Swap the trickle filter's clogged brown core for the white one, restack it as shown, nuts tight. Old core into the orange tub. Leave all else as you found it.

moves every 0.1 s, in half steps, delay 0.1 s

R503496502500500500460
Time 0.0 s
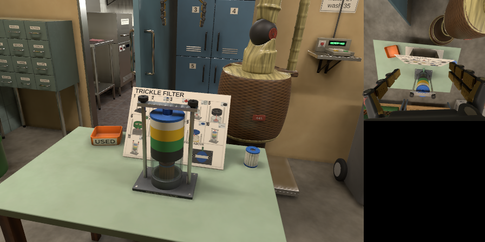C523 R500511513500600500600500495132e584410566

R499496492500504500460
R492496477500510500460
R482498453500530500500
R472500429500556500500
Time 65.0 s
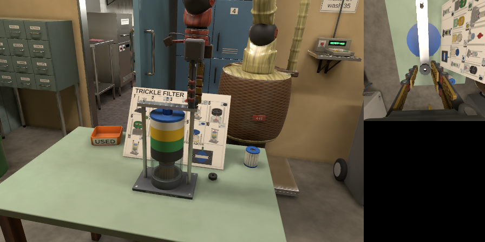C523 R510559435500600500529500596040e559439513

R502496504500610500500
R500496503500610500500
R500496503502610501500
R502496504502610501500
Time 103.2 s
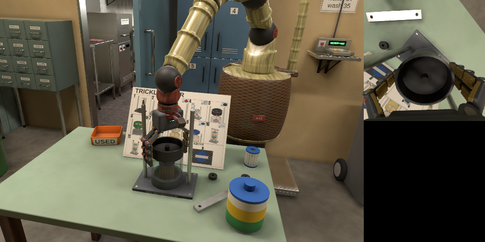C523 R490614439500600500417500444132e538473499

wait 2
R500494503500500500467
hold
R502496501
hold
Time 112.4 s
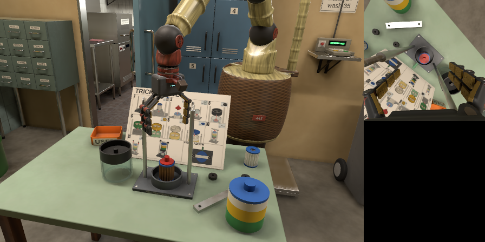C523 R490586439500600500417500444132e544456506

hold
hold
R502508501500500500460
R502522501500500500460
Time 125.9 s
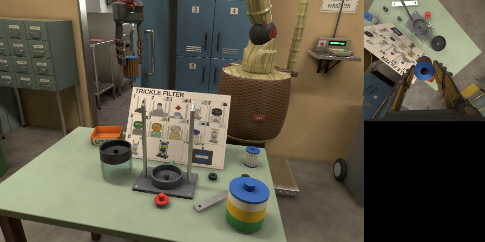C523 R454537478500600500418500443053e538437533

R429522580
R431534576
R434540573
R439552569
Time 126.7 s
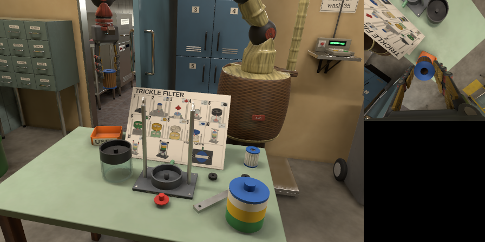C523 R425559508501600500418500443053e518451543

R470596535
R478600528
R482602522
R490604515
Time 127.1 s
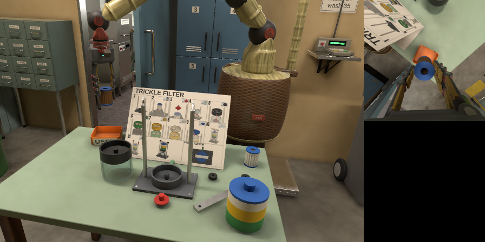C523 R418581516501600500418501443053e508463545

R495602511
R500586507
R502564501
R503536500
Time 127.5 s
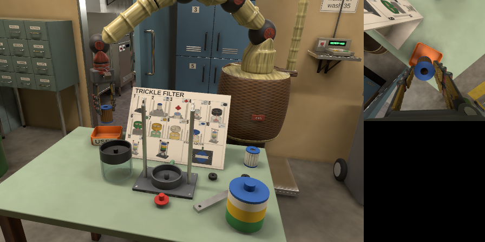C523 R416602518500600500417500444053e502476545

R504518501
R503504502
hold
hold
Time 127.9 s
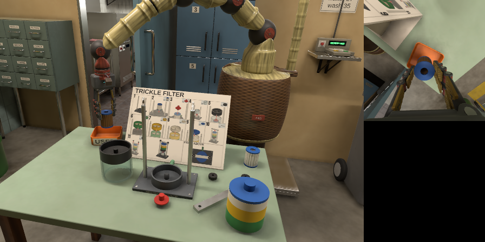C523 R416606518500600500418500443053e501480544

R503496500
hold
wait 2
R502498501
hold
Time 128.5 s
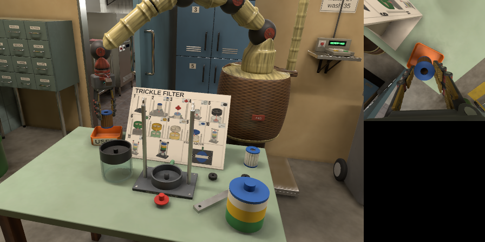C523 R416606517500600500418500443053e501480544

hold
hold
hold
R503508502
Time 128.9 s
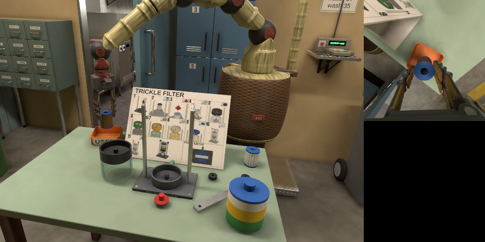C523 R416607517500600500418500443053e501480544

R502522501
R502540501
R500550500
R502550501
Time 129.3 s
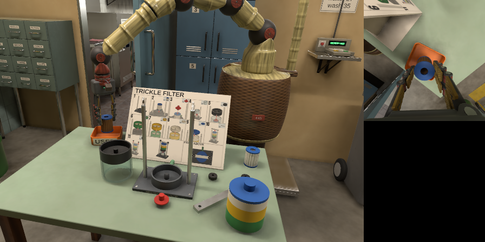C523 R416614517500600500417500443053e499484544

R500540503
R500524503
R503514502
R503508502
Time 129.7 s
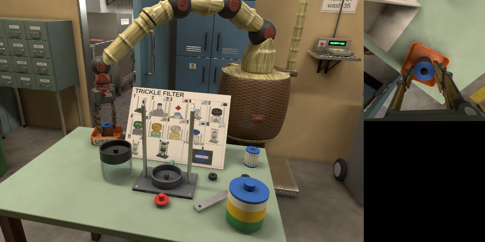C523 R415622517500600500417500443053e497491543

R502506501
hold
hold
hold
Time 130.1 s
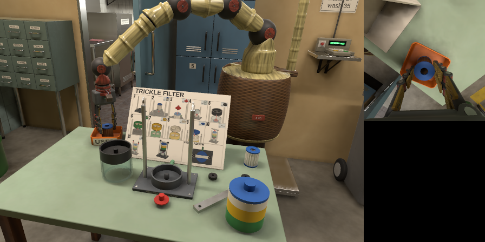C523 R415623517500600500417500444053e497493543

R503498502500500500525
hold
R503496502
hold
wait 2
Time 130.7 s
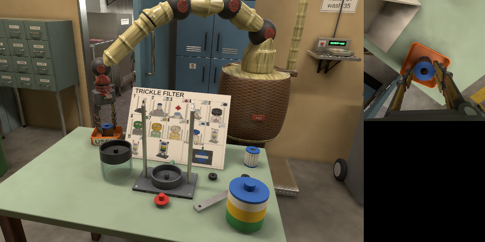C523 R415623517500600500417500443055e497493543

R502488501
R502480501
R502456501
R504430501
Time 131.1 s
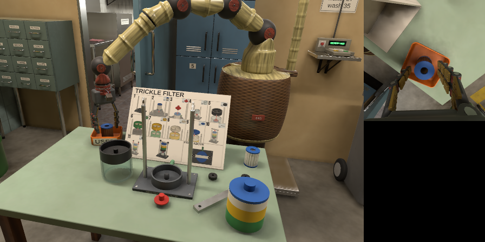C523 R415622517500600500417500443078e497492543

R507406500
R510394500
R516390499
R524392497
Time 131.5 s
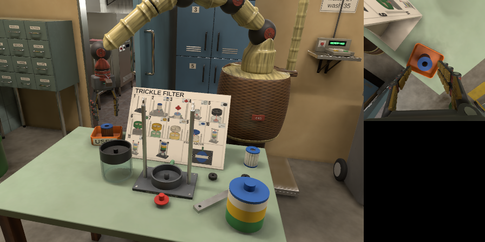C523 R416604517499600500418499443078e502478544

R532396493
R541398490
R552402488
R561408487
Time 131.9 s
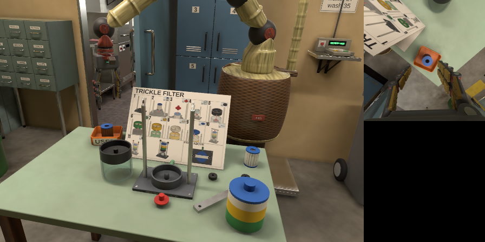C523 R423582515499600500417499444078e511461545

R570416484
R577424481
R584432478
R591442479
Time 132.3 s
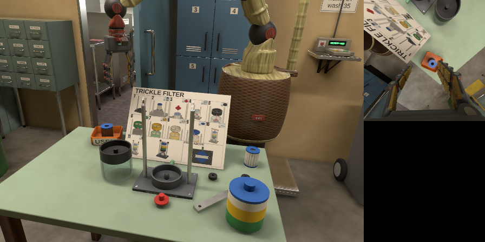C523 R438564511499600500418499443078e524445545

R595450476
R598458476
R601464476
R603470475
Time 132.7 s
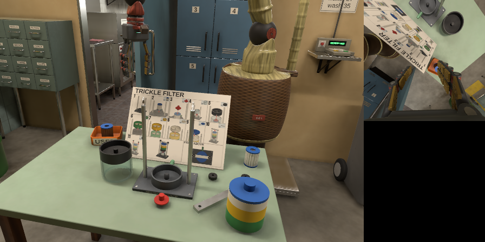C523 R457553506499600500417499444078e540433546

R604476473
R606484475
R606488475
R606490475
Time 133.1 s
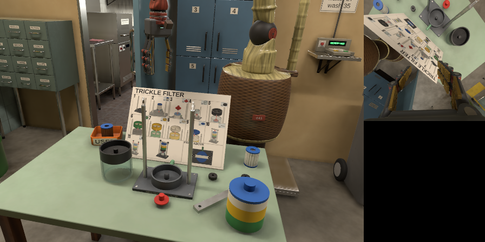C523 R480549500499600500417499444078e555425548

R606494475
R606498475
R604500473
R604504473e540484502
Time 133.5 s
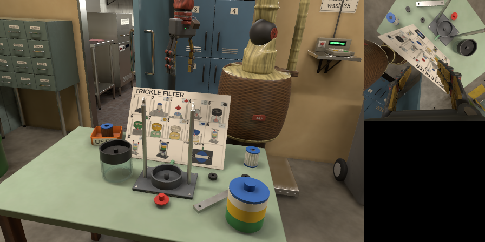C523 R502548493499600501417500444078e568420550

R606508475
R606512475498500499500
R606520475
R604524473
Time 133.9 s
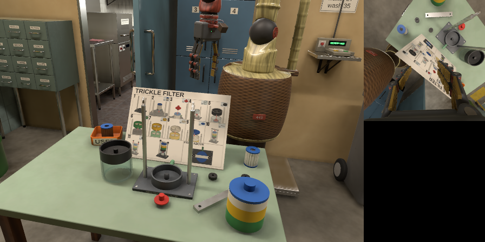C523 R525550487499600501417499444078e578417551

R601530476
R598538476
R593546475
R589554477
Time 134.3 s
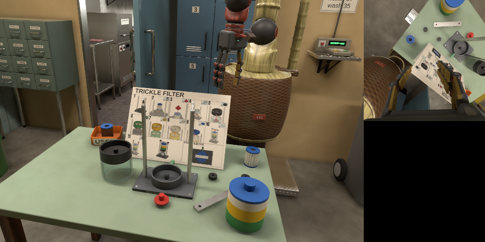C523 R547557481498600500417499444078e584418549

R583564480
R575574484
R564582486
R555590488
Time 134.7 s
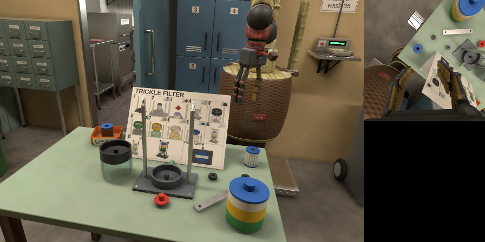C523 R564571476499600501417499444078e586422539

R543596491
R533600494
R524600497
R513598499
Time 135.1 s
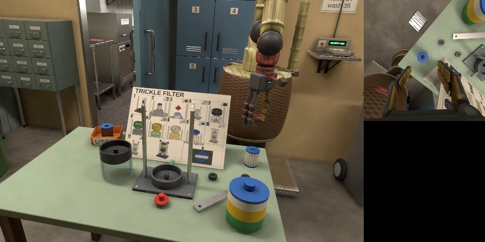C523 R574592474499600501417500444078e586432524

R506582502
R503562502
R499538502
R499520504
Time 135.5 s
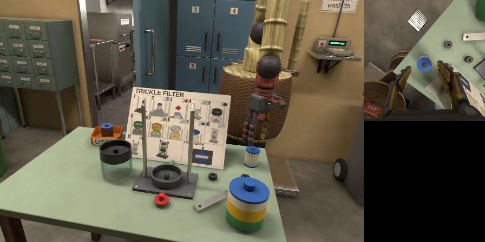C523 R576611473500600501417500444078e584445511

R499506502
hold
hold
hold
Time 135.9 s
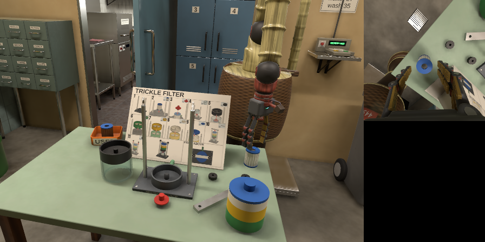C523 R576614473500600500417500444078e584447509

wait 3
R498498503
hold
hold
R499498502
hold
R499500502
R498512503
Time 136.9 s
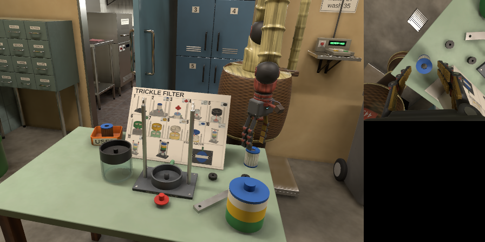C523 R576614473500600500417500444078e583447509

R498526506
R498538506
R499542504
R500532503
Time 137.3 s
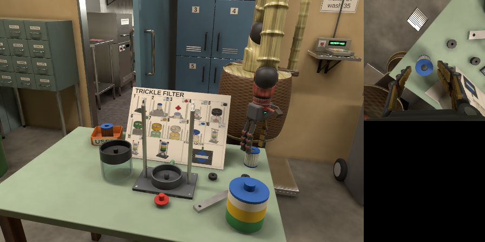C523 R575620474500600500417500444078e582451506

R499516502
R499504502
hold
hold
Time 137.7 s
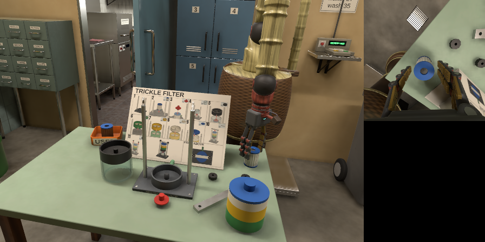C523 R575625474500600500417500444078e582456503

R500498503500500500463
hold
hold
hold
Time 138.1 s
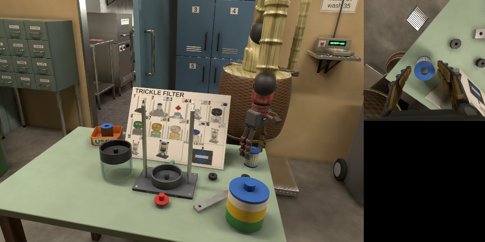C523 R575625474500600500417500444078e582456503

hold
hold
hold
hold
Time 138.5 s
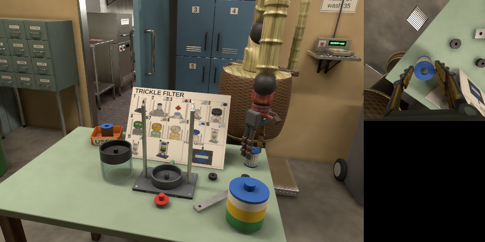C523 R575625474500600500417500444059e582456503

hold
hold
hold
hold
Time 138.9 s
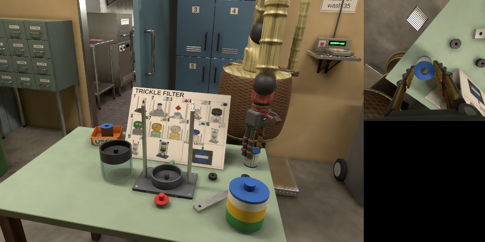C523 R575625474500600500417500444053e582456503

R500492500
R500484500
R499476502
R499470502
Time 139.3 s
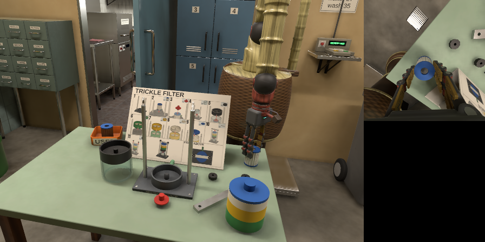C523 R575623474500600500417500444053e582455503

R499474502
hold
R500496503
hold
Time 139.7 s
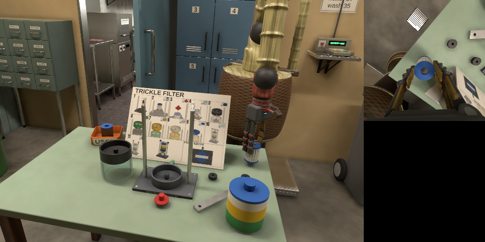C523 R575619474500600500417500444053e582451506

hold
R499480502
R496460499
R489432492
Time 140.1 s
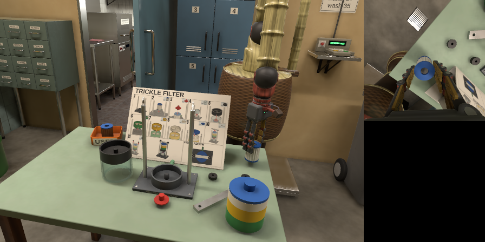C523 R575617474500600500417500444053e583450507

R480412483
R464404467
R451412458
R439426447
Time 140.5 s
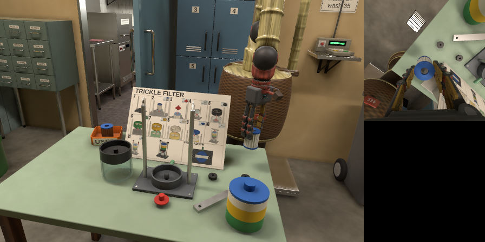C523 R570599469500600500417499444053e582439516

R432438440
R427448436
R424456434
R422466433
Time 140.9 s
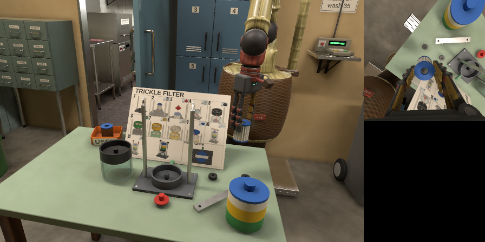C523 R555586456500600500417501444053e577435518

R421472432
R419478431
R419482431
R419486431
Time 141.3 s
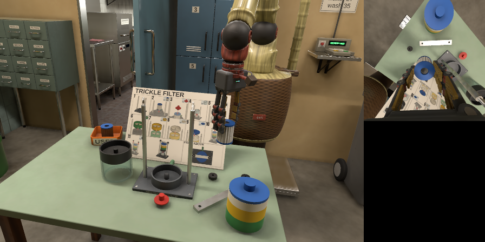C523 R537581440500600501417501444053e569440511

R420488429
R420492429
R422494430
R421496432
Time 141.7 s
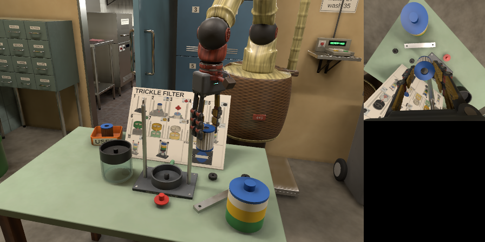C523 R519579424501600501417501444053e560450502

R420498429
R419502431
R423506436
R430506453
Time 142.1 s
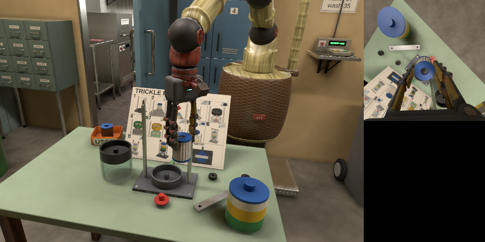C523 R500580409501600501417501444053e550465493

R441506480
R459506523
R477510560
R495516587
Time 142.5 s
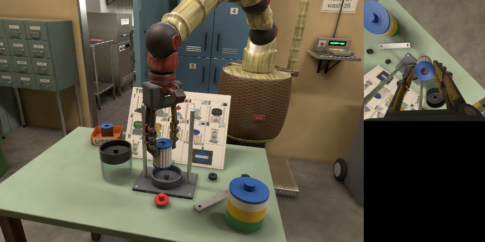C523 R488583408500600500417500444053e543475489

R507526601
R511542599
R513556590
R509572575
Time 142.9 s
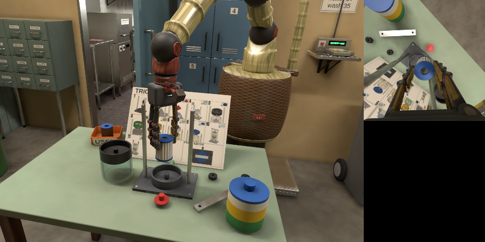C523 R489591428499600499417499444053e542465499

R507580556
R506574533
R504558515
R504534505
